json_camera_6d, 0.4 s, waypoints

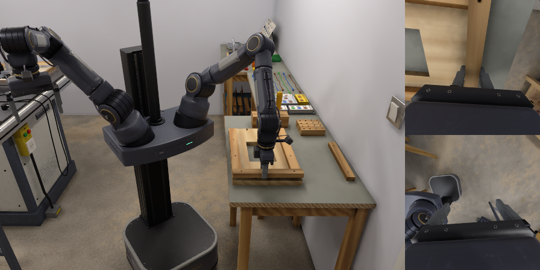R -503 -65 966, 2 87 49, -83 29 -47, 110. L 246 150 1258, 3 87 49, -3 49 -87, 32. Base. Camera 810, -2 -87 -49
{"right": {"position": [-0.503, -0.065, 0.966], "rotation": [0.552, 0.403, -0.730, -0.834, 0.287, -0.472], "gripper": 0.110}, "left": {"position": [0.246, 0.150, 1.258], "rotation": [0.999, -0.008, -0.039, -0.031, 0.494, -0.869], "gripper": 0.032}, "base": [0.000, 0.000, 0.000]}

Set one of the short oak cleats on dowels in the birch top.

{"right": {"position": [-0.503, -0.066, 0.966], "rotation": [0.552, 0.402, -0.730, -0.834, 0.286, -0.472], "gripper": 0.110}, "left": {"position": [0.246, 0.161, 1.265], "rotation": [0.999, -0.008, -0.040, -0.031, 0.493, -0.869], "gripper": 0.000}, "base": [0.000, 0.000, 0.000]}
